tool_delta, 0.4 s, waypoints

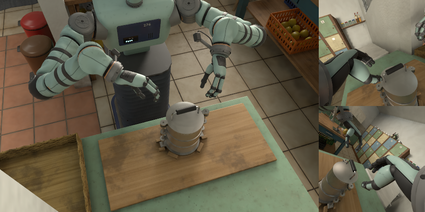R -32 622 474, 43 89 -13, 81 -44 -39, 40, tips 13 13 105, 18 66 105, 3 65 105. L 149 641 515, -41 83 -38, -28 28 92, 39, tips 12 -13 105, 18 -64 105, 4 -65 106. Base. Camera 1752, 0 82 58, 100 0 0

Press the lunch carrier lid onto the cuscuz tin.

R481472473493497497499t500500499i500500500m500500500 L450511437501496526501t500499500i500499500m500499500 B500500500
